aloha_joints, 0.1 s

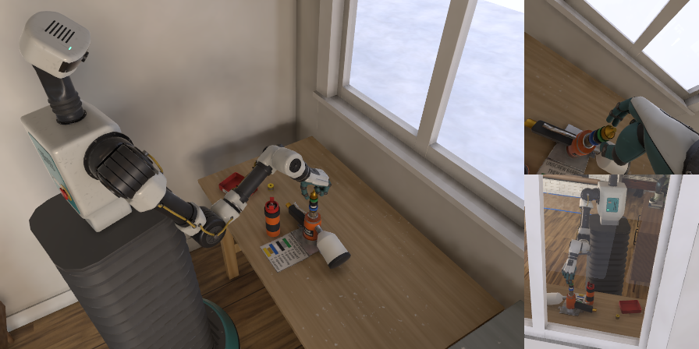R joints 22 4 91 -8 -78 19, 551 -292 240, 1 1 -100, 94 -35 0, 36, tips 15 21 124, 23 72 125, 7 73 125, -10 40 66, -21 39 59. Torso joints 454. Base. Camera -225 -914 1213, 49 56 -66, 72 -69 -5
[0.382, 0.075, 1.596, -0.136, -1.363, 0.339, 0.38, 0.015, 0.021, 0.124, 0.023, 0.072, 0.125, 0.007, 0.073, 0.125, -0.010, 0.040, 0.066, -0.021, 0.039, 0.059, 0.454, 0.000, 0.000, 0.000]

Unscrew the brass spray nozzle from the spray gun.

[0.460, -0.042, 1.424, -0.527, -1.451, 0.833, 0.38, 0.015, 0.021, 0.124, 0.024, 0.073, 0.125, 0.007, 0.073, 0.125, -0.010, 0.040, 0.066, -0.021, 0.040, 0.059, 0.454, 0.000, 0.000, 0.000]
